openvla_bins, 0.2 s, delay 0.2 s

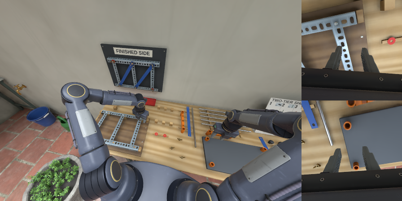R 427 235 647, 0 68 73, 96 22 -20, 44. L -72 151 782, 0 68 74, 88 34 -32, 41. Base. Camera 1593, 0 -68 -73

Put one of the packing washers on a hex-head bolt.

128 128 128 128 128 128 103 163 142 118 128 183 187 94 128 128 128
